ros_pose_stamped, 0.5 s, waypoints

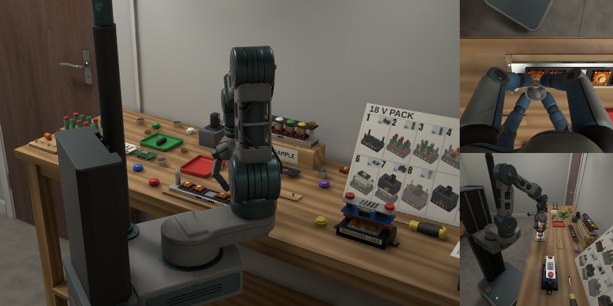R 312 263 80, 0 0 -100, 27 96 0, 28, tips 0 -23 157, 22 0 157, 0 23 157, -25 0 157. Base. Camera -407 -1153 875, 41 82 -40, 90 -45 0
pose: {position: {x: 0.3123, y: 0.2626, z: 0.0803}, orientation: {x: -0.137, y: -0.991, z: 0.001, w: 0.001}}
gripper: {position: 0.0279}
thumb: {thumb_x: 0.0000, thumb_y: -0.0234, thumb_z: 0.1568}
index: {index_x: 0.0222, index_y: 0.0000, index_z: 0.1571}
middle: {middle_x: 0.0000, middle_y: 0.0234, middle_z: 0.1571}
ring: {ring_x: -0.0247, ring_y: 0.0000, ring_z: 0.1570}
base: {forward: 0.0000, left: 0.0000, turn_left: 0.000}

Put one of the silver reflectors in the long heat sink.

pose: {position: {x: 0.3122, y: 0.2629, z: 0.0677}, orientation: {x: -0.137, y: -0.991, z: 0.000, w: 0.001}}
gripper: {position: 0.0131}
thumb: {thumb_x: 0.0000, thumb_y: -0.0153, thumb_z: 0.1532}
index: {index_x: 0.0092, index_y: 0.0000, index_z: 0.1510}
middle: {middle_x: 0.0000, middle_y: 0.0105, middle_z: 0.1512}
ring: {ring_x: -0.0117, ring_y: 0.0000, ring_z: 0.1512}
